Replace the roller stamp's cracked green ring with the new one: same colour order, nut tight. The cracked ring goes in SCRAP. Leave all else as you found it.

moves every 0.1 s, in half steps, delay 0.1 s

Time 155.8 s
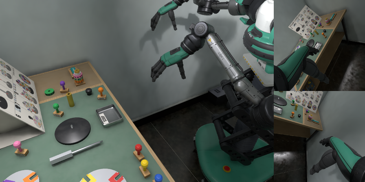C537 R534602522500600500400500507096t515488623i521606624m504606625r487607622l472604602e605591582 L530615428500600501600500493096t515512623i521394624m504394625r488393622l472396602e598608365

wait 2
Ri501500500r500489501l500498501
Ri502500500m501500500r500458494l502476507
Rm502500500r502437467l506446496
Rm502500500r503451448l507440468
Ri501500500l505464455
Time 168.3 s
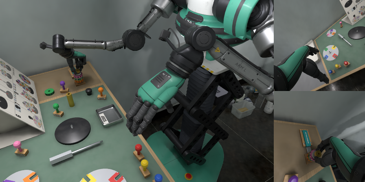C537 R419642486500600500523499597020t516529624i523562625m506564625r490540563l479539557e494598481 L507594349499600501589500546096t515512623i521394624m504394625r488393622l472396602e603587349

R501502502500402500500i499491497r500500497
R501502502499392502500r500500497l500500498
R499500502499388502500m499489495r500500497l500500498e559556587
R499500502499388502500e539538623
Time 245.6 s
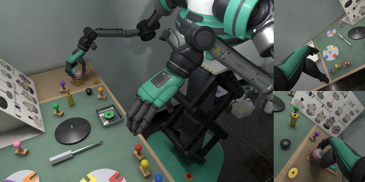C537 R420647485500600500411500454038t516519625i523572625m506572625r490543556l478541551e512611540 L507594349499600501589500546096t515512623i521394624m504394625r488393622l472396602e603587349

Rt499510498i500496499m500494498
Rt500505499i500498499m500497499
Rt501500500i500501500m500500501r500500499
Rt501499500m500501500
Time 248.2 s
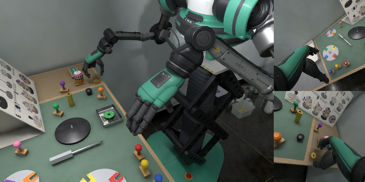C537 R442649484500600500402500482050t515514624i524579625m506580626r490540566l479539559e531616542 L507594349499600501589500546096t515512623i521394624m504394625r488393622l472396602e603587349

R500500500
hold
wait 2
R502512499t500505500i500495500m500494499
R503526497
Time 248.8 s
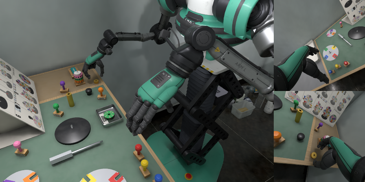C537 R442650484500600500402500482050t515514624i524579625m506580626r490540566l479539559e531616542 L507594349499600501589500546096t515512623i521394624m504394625r488393622l472396602e603587349

R502534499t500505500i500495500m500495500
R500532500501502502500t500504500i500496500m500496500
R500526500t500500501i500501500m501500500
R500518500t500504500i500498500m500498500r500500499
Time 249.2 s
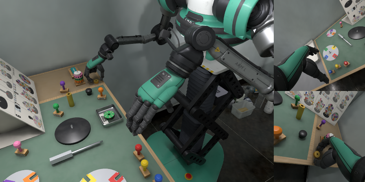C537 R443656484500600500402500483037t515520624i524572625m506572625r490540566l479539559e533617541 L507594349499600501589500546096t515512623i521394624m504394625r488393622l472396602e603587349

Rt500501500i500499500m500499500r499500500
Rt500504499i500498500r500500499
Rt500501500r500500501
hold
Rt500501500i500498500m500498500
Rt500505500i500495500m500496500
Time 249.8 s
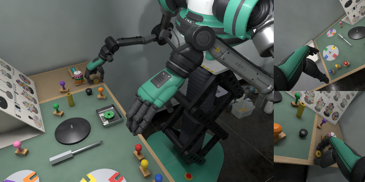C537 R443658484499600501402499483034t515523624i524571625m506572625r490540567l479539559e534617541 L507594349499600501589500546096t515512623i521394624m504394625r488393622l472396602e603587349

Rm500496500r500500499
Rt500504500i500495500m500496500
Rt500504500i500495500m500496500
R500500500t500504500i500495500m500496500
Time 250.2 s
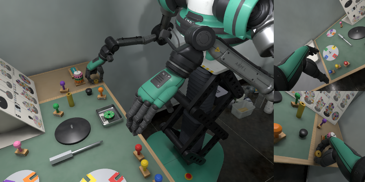C537 R443658484499600501402499483024t515528624i524565625m506566625r490540566l479539559e534617541 L507594349499600501589500546096t515512623i521394624m504394625r488393622l472396602e603587349

Rt500499500i500500499m500496500
Ri500501500m500495500
Rt500507498i499496499m500499499
Rt501513497i499493499m500498499r500500497l500500498
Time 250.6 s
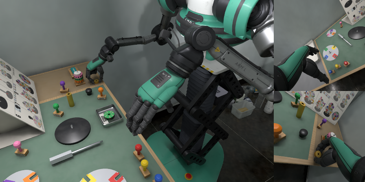C537 R443658484499600501402499483022t515526625i524565625m506562626r490540566l479539559e534617541 L507594349499600501589500546096t515512623i521394624m504394625r488393622l472396602e603587349

R500496500t500509498i500496499m500500499
R500480500t501509498i499495499m500498499r500500497l501500497
R500460500t501510498m500496499r500500497
R500440500500496500500i499494498m500496498r500500497l501500498
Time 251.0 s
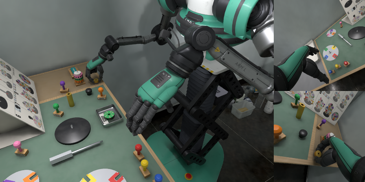C537 R443656484499600501402499483020t515529624i524564626m506564625r490540563l479539556e533617541 L507594349499600501589500546096t515512623i521394624m504394625r488393622l472396602e603587349

R496426501500490500500i499493498r500500497l500500498
R481418501498484499500t501510497r500500497l500500498
R465420501499478498500t502511497m500496499l500500498
R437440501501474498500t502513497i499493498r500501498l500501498
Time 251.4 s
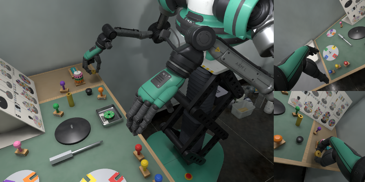C537 R440640484499600500403499475020t515529624i524564625m506563625r490540559l479540554e528615543 L507594349499600501589500546096t515512623i521394624m504394625r488393622l472396602e603587349

R418468502500472500500t502514496i499492498m500495498
R416492504498476499500m500494498r500501498l500501499
R427506502498480499500r499501499l500501499
R452516501500488500500i498491497
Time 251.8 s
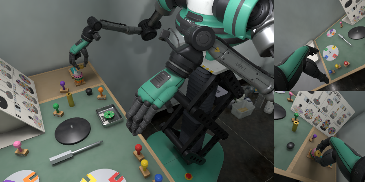C537 R424635485501600500409501458019t515530624i524564626m506563625r490541557l479541552e514610542 L507594349499600501589500546096t515512623i521394624m504394625r488393622l472396602e603587349

R475520501499494502500
R492514500r500502499
R500506500
hold
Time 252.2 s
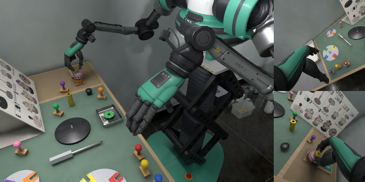C537 R419638485501600500411500454019t515529624i524563625m506563625r490542556l478541551e509609540 L507594349499600501589500546096t515512623i521394624m504394625r488393622l472396602e603587349

Rt501510498i499494499m500497499
hold
R499500502i499493498
R499502502
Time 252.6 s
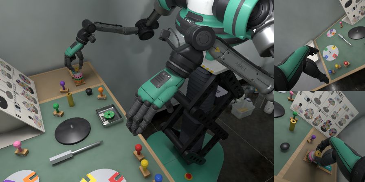C537 R419638485500600500411500454020t515529625i524564626m506563625r490543556l478541551e510609541 L507594349499600501589500546096t515512623i521394624m504394625r488393622l472396602e603587349

R501504502
R502506501
R500506500
R500508500
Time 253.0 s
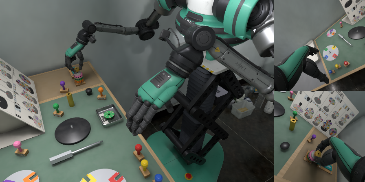C537 R420639485500600500411500454020t515529625i524563626m506563625r490543556l478541551e510609541 L507594349499600501589500546096t515512623i521394624m504394625r488393622l472396602e603587349

R500510500
R500510500
hold
R500498500t502512496m499496498
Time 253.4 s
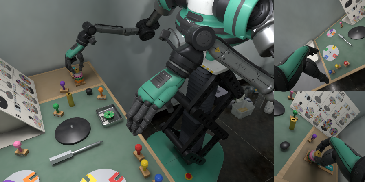C537 R419641485500600500411500454019t515529625i524563625m506563625r490543556l478541551e510610540 L507594349499600501589500546096t515512623i521394624m504394625r488393622l472396602e603587349

Rt502513496i499493498
R500500500
Rt502512497
hold
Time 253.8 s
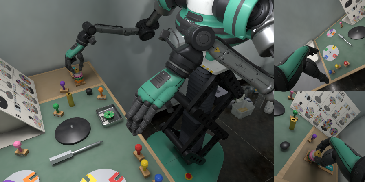C537 R419641485500600500411500454019t515529624i524563626m506563625r490543556l478541551e510610540 L507594349499600501589500546096t515512623i521394624m504394625r488393622l472396602e603587349

hold
R500500500500512500500t502513497i499492498
R499500502500526500500t502514496i499491497m500495498
R500500500500544500500
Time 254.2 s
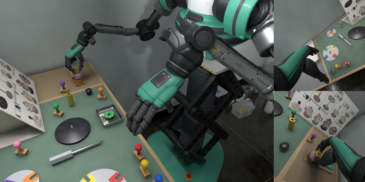C537 R419641485500600500409500459019t515529624i524563626m506563625r490543556l478541551e511610540 L507594349499600501589500546096t515512623i521394624m504394625r488393622l472396602e603587349

R502500501502562499500
R500502500501582498500t503515495
R500502500501598498500t504517495i498490497m500494498
R500502500501604498500
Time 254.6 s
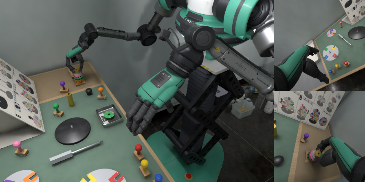C537 R419641485500600499400500506018t514530624i524563625m506563624r490543556l478541551e512614532 L507594349499600501589500546096t515512623i521394624m504394625r488393622l472396602e603587349

R500502500502606499500
R500502500502606499500
R502504501502606499500
R500504500501604498500
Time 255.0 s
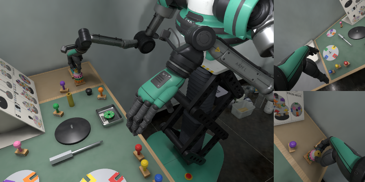C537 R419640485500600499431500573018t515529624i524563625m506562624r490543556l478541551e508616512 L507594349499600501589500546096t515512623i521394624m504394625r488393622l472396602e603587349

R501504498501602496500
R500502500501596496500
R500504500501584498500e466446412
R501504498501552498500
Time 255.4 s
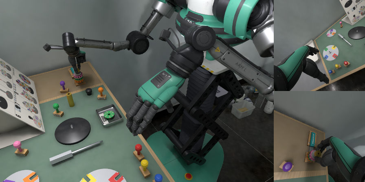C537 R419640486499600500495500600018t515529624i524563625m506562624r490543556l478541551e499608494 L507594349499600501589500546096t515512623i521394624m504394625r488393622l472396602e603587349

R502504499t504516495i498492497m500497499
Rt504517495i498490497m500496499
hold
R500500500500500500500
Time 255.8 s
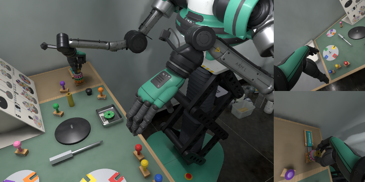C537 R419640485500600500511500599018t515530624i524563625m506562625r490543556l478541551e497603487 L507594349499600501589500546096t515512623i521394624m504394625r488393622l472396602e603587349

hold
hold
hold
R500500500500500500500
hold
